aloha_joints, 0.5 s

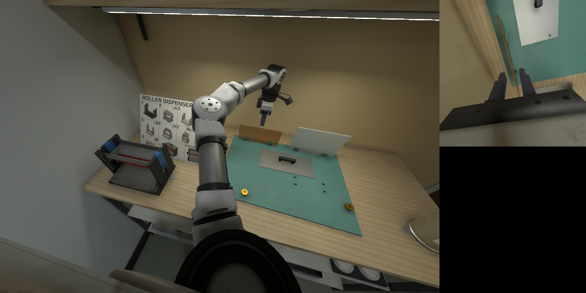R joints -27 103 96 62 76 91 59, 883 -45 163, -1 0 -100, -100 6 1, 28. Torso joints 672. Base. Head 14 46. Camera 248 19 605, 67 17 -72, 24 -97 0
[-0.477, 1.800, 1.671, 1.088, 1.320, 1.596, 1.025, 0.26, 0.672, 0.000, 0.000, 0.000, 0.243, 0.804]

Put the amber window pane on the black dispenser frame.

[-0.475, 1.783, 1.681, 1.085, 1.336, 1.574, 1.029, 0.26, 0.672, 0.000, 0.000, 0.000, 0.243, 0.804]
